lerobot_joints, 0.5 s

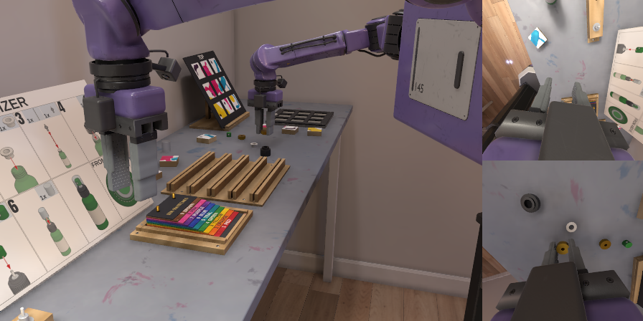R joints 95 108 73 100 -66 -92 -35, 329 -601 911, 1 0 -100, 82 -57 1, 24. L joints 119 21 46 63 -22 -93 98, 629 201 1062, 0 0 -100, 69 -72 0, 42. Torso joints 791. Base. Camera 553 752 1273, -11 -94 -32, -99 11 -1
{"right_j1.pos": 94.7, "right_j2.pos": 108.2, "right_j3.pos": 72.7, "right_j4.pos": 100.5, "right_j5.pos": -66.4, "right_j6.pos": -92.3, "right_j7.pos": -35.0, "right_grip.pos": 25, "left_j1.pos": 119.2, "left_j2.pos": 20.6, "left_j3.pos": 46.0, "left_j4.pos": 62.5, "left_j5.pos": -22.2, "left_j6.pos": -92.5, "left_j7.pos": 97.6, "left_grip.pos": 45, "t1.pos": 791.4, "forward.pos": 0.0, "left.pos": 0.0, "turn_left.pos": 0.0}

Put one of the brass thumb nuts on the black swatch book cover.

{"right_j1.pos": 95.4, "right_j2.pos": 98.5, "right_j3.pos": 80.5, "right_j4.pos": 110.9, "right_j5.pos": -59.6, "right_j6.pos": -104.4, "right_j7.pos": -14.5, "right_grip.pos": 0, "left_j1.pos": 119.2, "left_j2.pos": 20.7, "left_j3.pos": 46.0, "left_j4.pos": 62.6, "left_j5.pos": -22.3, "left_j6.pos": -92.5, "left_j7.pos": 97.6, "left_grip.pos": 45, "t1.pos": 791.4, "forward.pos": 0.0, "left.pos": 0.0, "turn_left.pos": 0.0}
